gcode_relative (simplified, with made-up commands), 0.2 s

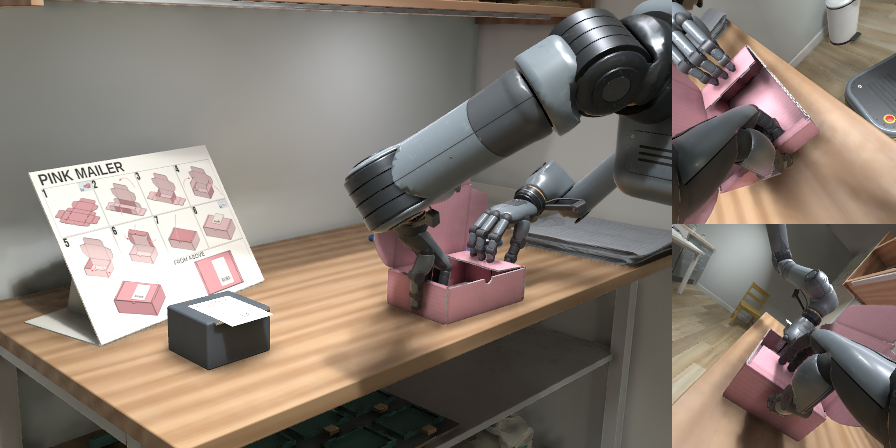R 552 -35 873, -10 42 -90, -20 88 44, 48, tips 17 15 124, 26 79 125, 6 78 124, -15 79 121. L 512 163 823, -5 32 -95, -16 93 32, 5, tips 17 -41 122, 25 -62 123, 6 -63 122, -14 -61 121. Base. Camera -636 923 1292, 87 -44 -23, -45 -89 1

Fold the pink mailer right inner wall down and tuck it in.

T1 G91 G1 X-0.4 Y2.9 Z-9.7 A-6.1 B-1.7 C0.3 S48.4
T1 M100 (middle) 0.0 0.9 -0.7
T2 G91 G1 X0.0 Y0.0 Z0.0 A0.0 B0.0 C0.0 S0.0
